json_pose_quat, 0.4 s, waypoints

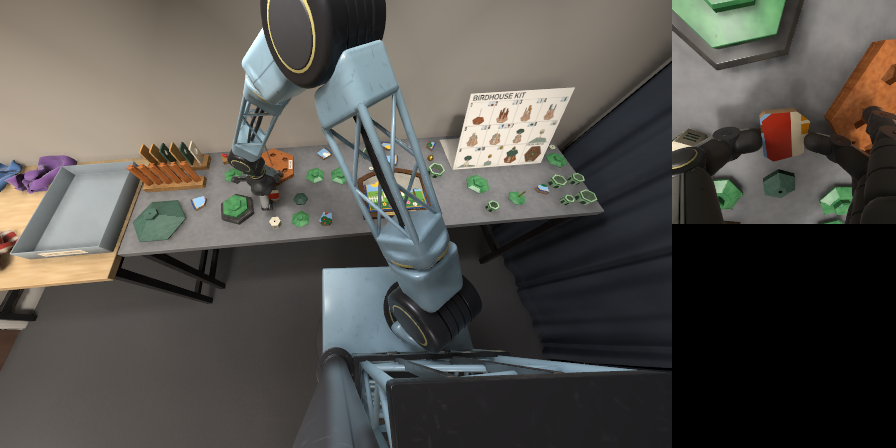R 535 450 34, 15 -1 -99, 99 -3 15, 44, tips 0 -35 158, 30 100 174, 0 32 161, -30 101 174. Base. Head -2 63. Camera 3 202 803, 45 -1 -89, -3 -100 0
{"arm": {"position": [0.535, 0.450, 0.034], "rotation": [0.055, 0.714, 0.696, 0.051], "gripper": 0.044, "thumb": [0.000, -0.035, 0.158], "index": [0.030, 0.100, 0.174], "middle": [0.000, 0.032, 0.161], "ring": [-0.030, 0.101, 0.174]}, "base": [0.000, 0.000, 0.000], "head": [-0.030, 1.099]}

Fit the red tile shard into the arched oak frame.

{"arm": {"position": [0.535, 0.451, 0.039], "gripper": 0.029, "thumb": [0.000, -0.031, 0.157], "index": [0.030, 0.094, 0.176], "middle": [0.000, 0.026, 0.158], "ring": [-0.030, 0.094, 0.176]}, "head": [-0.028, 1.099]}
